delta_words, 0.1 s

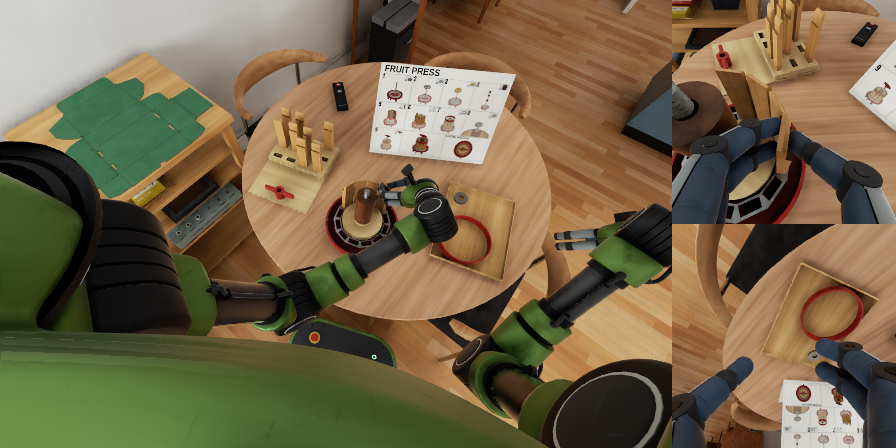R 552 619 251, -3 95 32, -100 0 -9, 55, tips 0 -36 145, 12 36 147, -12 35 147. L 142 692 435, -52 65 55, 74 4 67, 3, tips 0 10 144, 12 -9 146, -12 -10 146. Base. Camera 1619, 0 90 43, 100 0 0

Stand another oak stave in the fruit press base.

R right 0 open 1t500499500i500500500m500500500 L down 7 close 3t500489495i500512495m500511496 B500500500
